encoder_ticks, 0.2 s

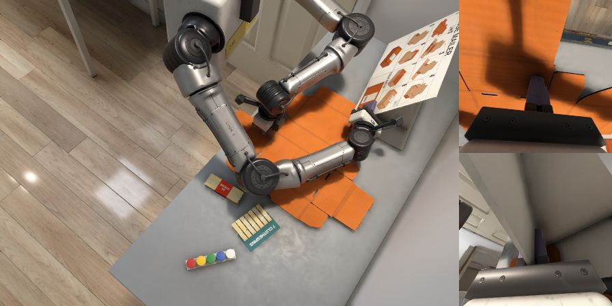R joints 57 26 -70 85 138 -40 132, 549 42 933, -4 99 -12, 85 -3 -52, 3. L joints 81 -11 -100 104 79 -85 105, 282 -172 875, 1 1 -100, 20 98 1, 0. Torso joints 287. Base. Camera 428 -807 1893, -18 44 -88, 88 47 6
2696,2347,1251,3016,3622,1597,3548,3,2973,1919,912,3231,2951,1080,3242,0,287,0,0,2048

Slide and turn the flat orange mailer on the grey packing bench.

2703,2335,1247,2999,3621,1591,3550,0,2958,1915,898,3232,2938,1096,3251,0,286,0,0,2048
